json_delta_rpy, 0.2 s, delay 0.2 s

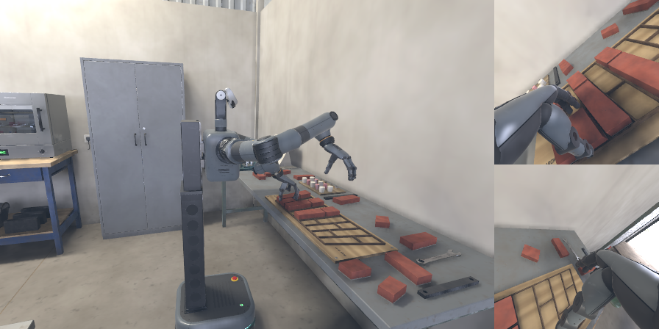R 519 -400 251, -1 0 -100, 57 -82 0, 96, tips 17 -13 122, 29 106 123, 6 107 125, -18 107 121. L 394 -140 57, 0 1 -100, -100 -8 0, 70, tips 17 -3 125, 27 -90 125, 6 -90 125, -13 -42 57. Base. Camera -109 -1358 530, 21 95 -22, 98 -22 1

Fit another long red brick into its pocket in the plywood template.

{"left": {"position": {"x": 12.6, "y": 42.0, "z": 11.8}, "rotation": {"roll": -0.2, "pitch": -0.1, "yaw": 6.5}, "grip": 0.70, "thumb": {"thumb_x": -1.0, "thumb_y": 14.5, "thumb_z": -0.6}, "index": {"index_x": 0.2, "index_y": -6.0, "index_z": -0.1}, "middle": {"middle_x": 0.0, "middle_y": -4.2, "middle_z": 0.8}, "ring": {"ring_x": 0.2, "ring_y": 0.4, "ring_z": 1.7}}}
